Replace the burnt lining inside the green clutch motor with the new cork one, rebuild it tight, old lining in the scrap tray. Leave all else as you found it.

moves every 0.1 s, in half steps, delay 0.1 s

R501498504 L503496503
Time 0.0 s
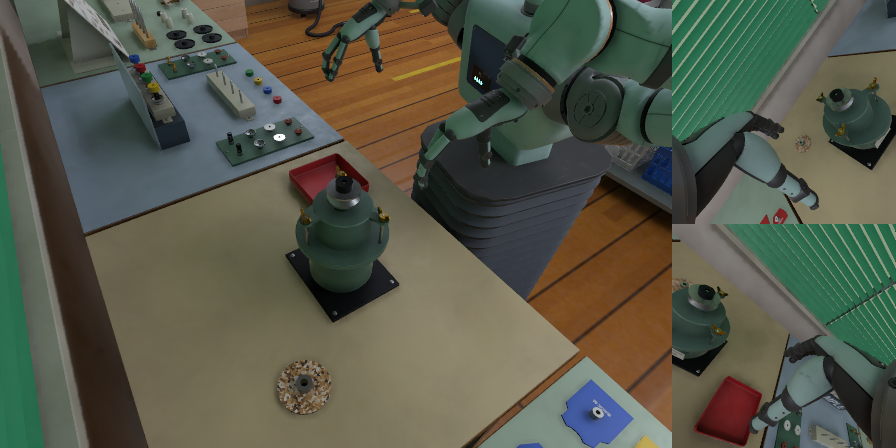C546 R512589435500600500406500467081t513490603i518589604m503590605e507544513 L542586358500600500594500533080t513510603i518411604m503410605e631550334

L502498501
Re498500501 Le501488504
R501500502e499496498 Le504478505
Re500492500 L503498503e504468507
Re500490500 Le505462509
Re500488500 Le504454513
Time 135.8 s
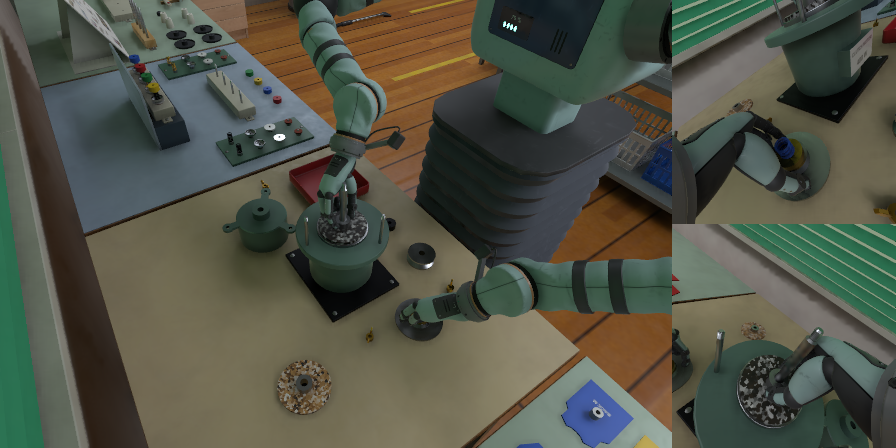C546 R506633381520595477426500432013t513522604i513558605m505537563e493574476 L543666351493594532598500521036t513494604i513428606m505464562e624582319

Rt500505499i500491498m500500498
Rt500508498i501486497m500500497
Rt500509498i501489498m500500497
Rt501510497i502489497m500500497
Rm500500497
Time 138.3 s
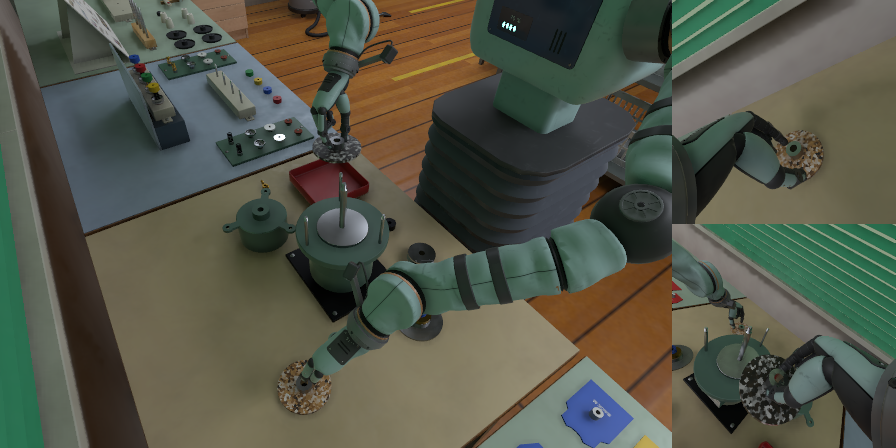C546 R503610410521595477426500433011t513523604i513556605m505538552e490554504 L494659323477595522566499575025t513486605i513434605m505464563e589583332

R495556587t500505499i500495499m500500501e530508579 L481502487496490501500
R494562583t500504499m500500502
R495566579t500505499i500494499
R495570575t501507498i501493498 L502496501500500500500
R496576568t501508498i501492498
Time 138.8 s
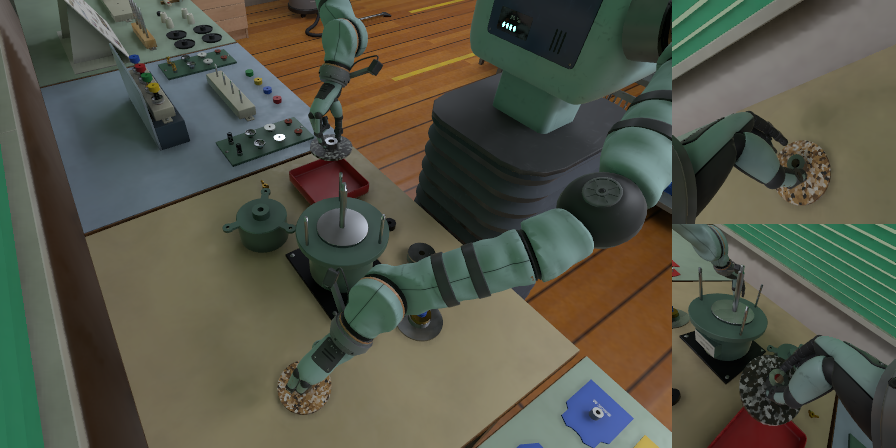C546 R501628433521595477426500433012t513522604i513556605m505538554e499557526 L490660321475595519561500579025t513486605i513434605m505464563e582584338

R495580560t500509498i501491498m500500499
R496584547t500510498i501490498
R498584536
R502566520t501510497i502489497
R502544508
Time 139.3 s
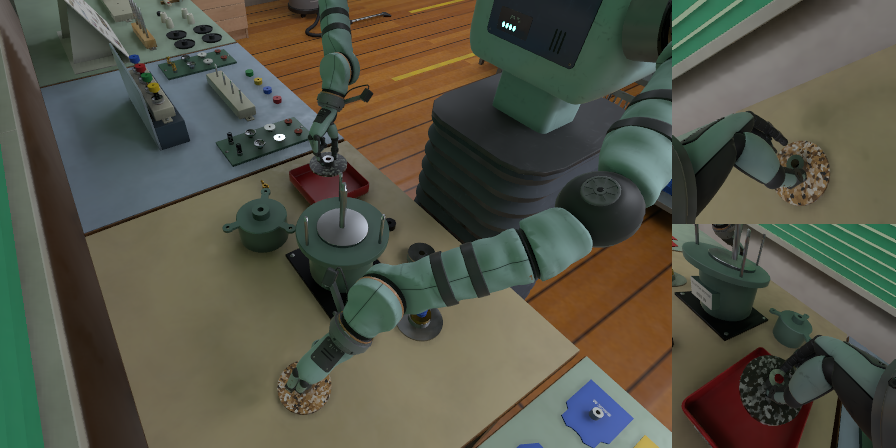C546 R499651447521595477426500432011t513523604i512556605m505538553e507567534 L490660321476595519561500579025t513486605i513434605m505464563e581584339

R502520501
Rt500509498i501491498
Rt500508498i501493498
R502496501t500504499i500496499
Rm500500501
Rm500499502
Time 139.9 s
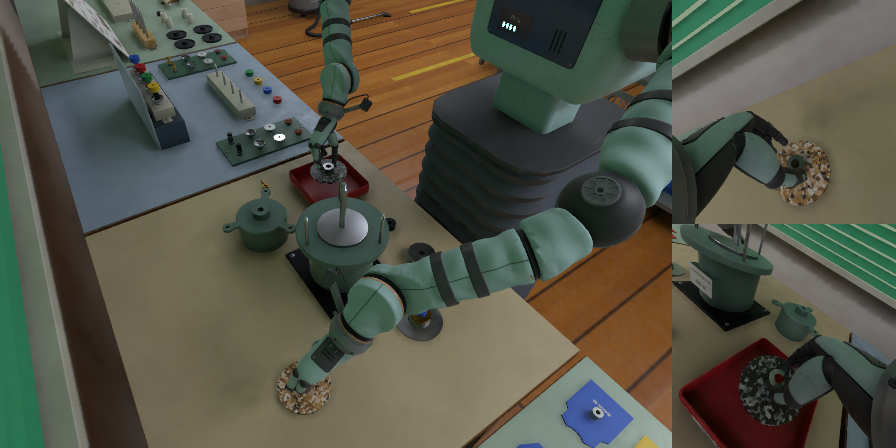C546 R499655447521595477426500433012t513522604i513556605m505538553e508572534 L490660321476595519561500579025t513486605i513434605m505464563e581584339

R501496498t500505499 L504496499
R503496497e493496492 L506496498
hold
hold
hold
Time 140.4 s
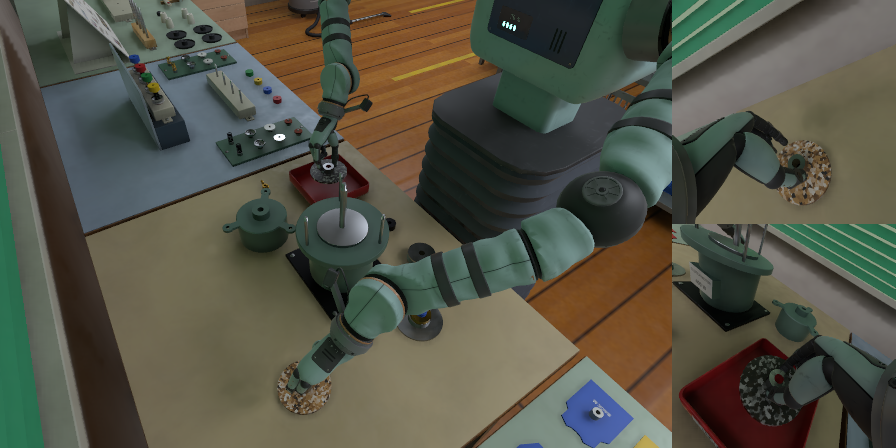C546 R499655447521595477426500433012t513522604i512556605m505537555e507571533 L491659320476595519561500579025t513486605i513434605m505464563e582584338

hold
R501514498
R503532495
R503536495
R502532499t500506499i501494499m500500501
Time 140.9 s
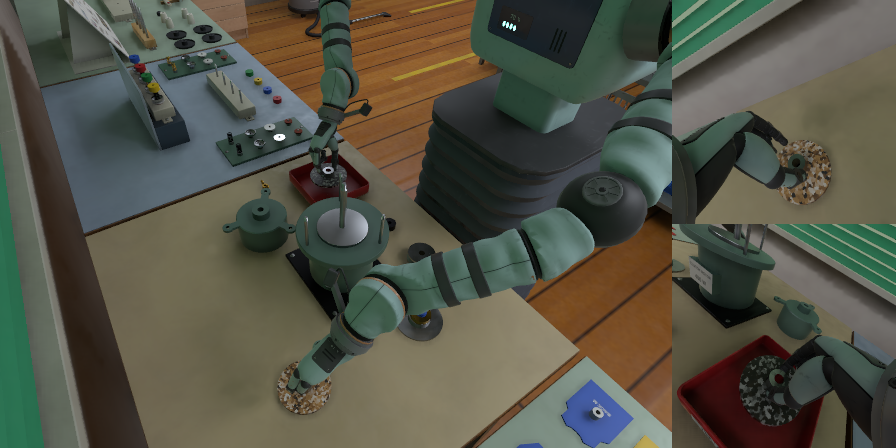C546 R499659446521595477426500433012t513522604i512556605m505537555e508574532 L491660320476595519561500579025t513486605i513434605m505464563e582584338

R502524499t500507499i501493499m500501500
R504516501t500504499i501496499
R502506501t500501500i500499500m500500499
Rt500499500i500501500m500499500
Rt500498500i500501500
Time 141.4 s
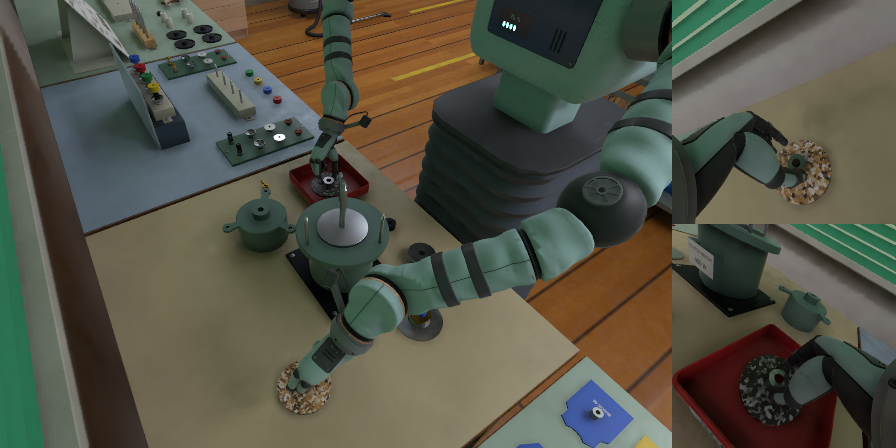C546 R500666446521595477426500433012t513522604i513557605m505537555e509580531 L491660320476595519561500579025t513486605i513434605m505464563e582584338

Rt500498500i500502500
Rt500497500i500503500
Rt500494500i500506500m500500501
Rt500491500i500508500m500500504
Ri500508500m500500505
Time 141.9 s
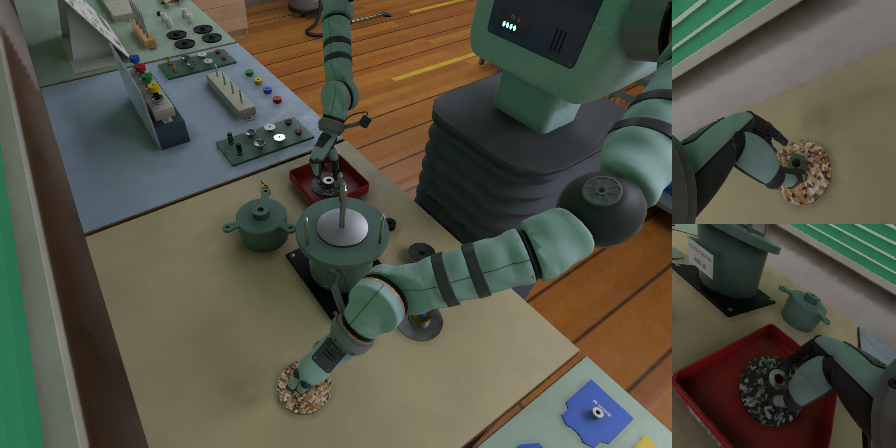C546 R500666446521595477426500433019t513517604i513561605m505536555e509580531 L491660320476595519561500579025t513486605i513434605m505464563e582584338

Rt500496500i500503500m500500505
Rt500499500m500500504
Rt500501500
L504500499
R502496499 L505514496
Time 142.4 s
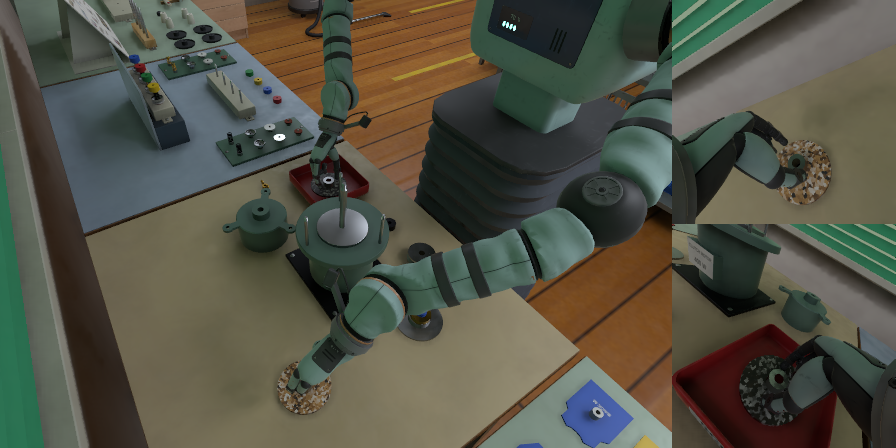C546 R500666446521595477426500433026t513512604i513566606m505536562e509580531 L491660320476595519561500579025t513486605i513434605m505464563e582584338

L504528493
R502496499 L505528494
R502494499 L504520499
L502510501
hold
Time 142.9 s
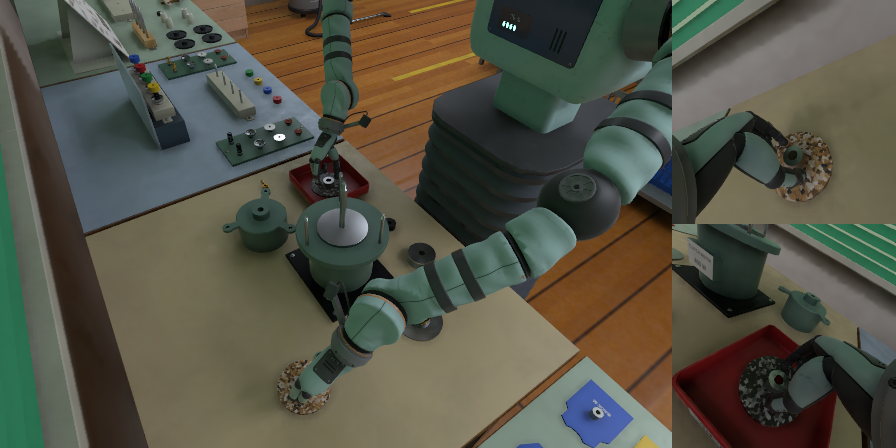C546 R499665446521595477426500433026t513513604i513566606m505536562e509579531 L491666319476595519561500579025t513486605i513434605m505464563e579588344

hold
Lt500497500i500503500
Lt500495500i500505500
Lt500495500
Lt500495500i500505500
Lt500496500i500505500
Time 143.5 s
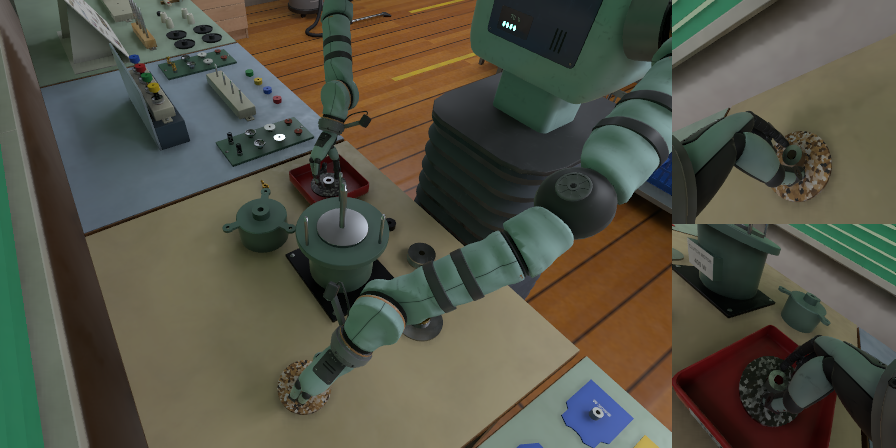C546 R500665446521595477426500433026t513513604i513566606m505536562e509579531 L491667319476595519561500579019t513483605i513438605m505464563e578588345

Lt500496500i500505500
Lt500496500i500505500
Lt500498500i500505500
Lt500497499i500503499m500500499
Lt500493498i501506498m500500498
Lt500490497i501509497m500500497
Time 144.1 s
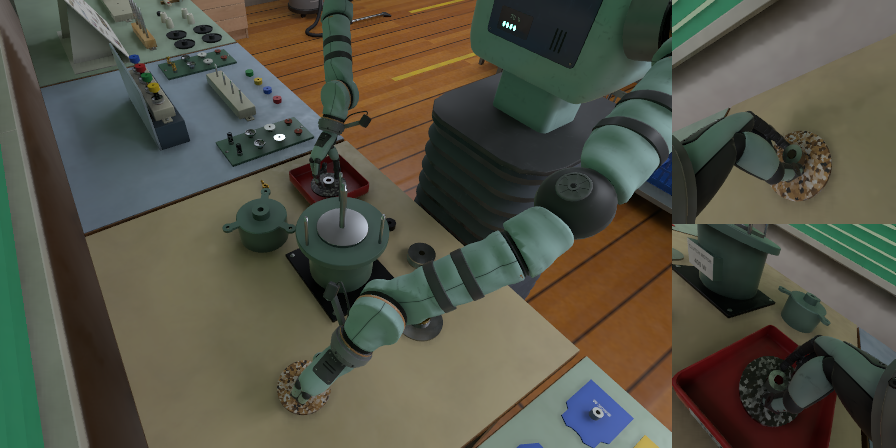C546 R500665446521595477426500433026t513513604i513566606m505536562e509579531 L491667319476595519561500579013t513479605i513444606m505464563e578588345

hold
Lt501492498m500500497
Lt501495499i501504499m500500497
Lt500500501i500500501
R502494501 L504494501t500503501i500497501m500500497
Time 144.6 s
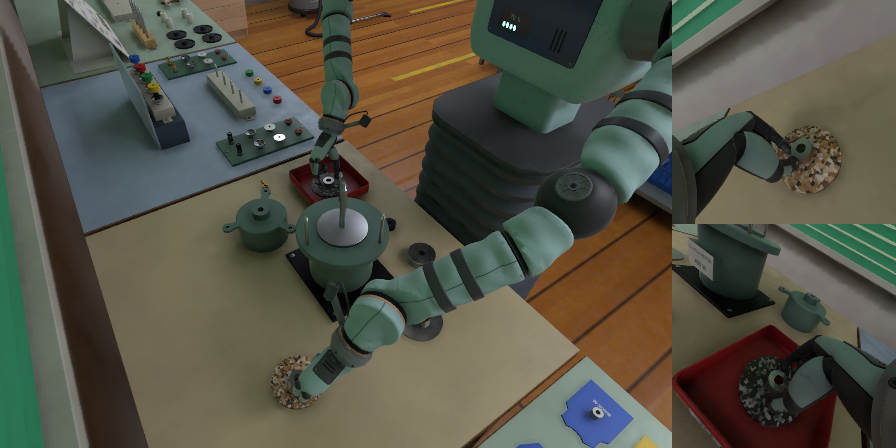C546 R500665446521595477426500433026t513513604i513566606m505536562e509579531 L491667319476595519561500579000t513469602i514452603m505463558e578588345

R502476501 L504476501t500503501i499498501
R501456498t500497500i500503500 L505454503500504500500t500500501i499500500m500499498
R488450483503496503500t500494500i500506500 L507432510500510500500t499502502i499497502m500500507
R482460476504494505500i500505500 L507432515500512500500t500499501i500500501m500500507
R492480486503498503500 L505462509t500497501i500501501
